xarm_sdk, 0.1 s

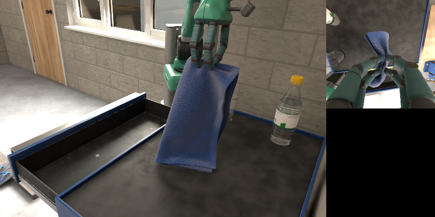R 652 -102 398, 13 -6 -99, 68 -72 13, 2, tips 18 -1 146, 18 17 147, -18 13 147, -18 -5 147. Camera 1226 -297 572, -88 13 -45, 14 99 2
arm.set_servo_cartesian([651.9, -102.2, 397.9, 172.5, -2.8, 44.0])
arm.set_gripper_position(10)
arm.move_thumb(18.2, -0.6, 145.9)
arm.move_index(18.4, 16.9, 146.7)
arm.move_middle(-18.4, 13.1, 146.8)
arm.move_ring(-18.4, -5.1, 147.0)

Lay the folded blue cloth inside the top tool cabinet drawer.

arm.set_servo_cartesian([633.8, -137.6, 432.1, 169.2, -3.6, 44.6])
arm.set_gripper_position(1)
arm.move_thumb(18.2, 27.0, 126.0)
arm.move_index(18.4, -25.6, 119.2)
arm.move_middle(-18.4, -29.0, 118.2)
arm.move_ring(-18.4, 35.2, 115.6)
